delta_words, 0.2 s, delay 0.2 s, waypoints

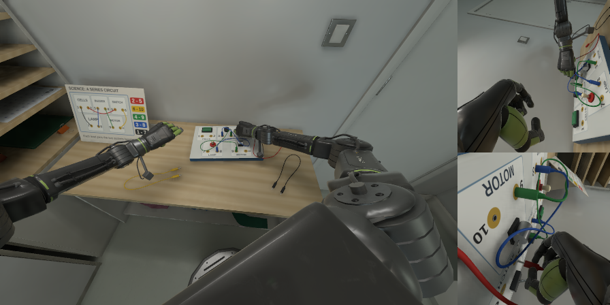R 78 578 646, 5 54 84, -100 -4 9, 1, tips 18 35 107, 19 56 108, 6 45 65, -10 43 57, -21 41 52. L -221 452 476, 22 55 80, -81 57 -17, 10, tips 18 -29 106, 18 -65 107, 7 -43 74, -10 -40 67, -21 -39 60. Base. Head -29 50. Camera 641, 0 77 64, 100 0 0

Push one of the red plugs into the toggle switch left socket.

R down 8 near 4 tipaway 0 close 1t500504498i501496498m500500500r500500499l500500500 L down 1 open 1t499500500i499501500m500500500r500499500l500500500 B500500500 E500500
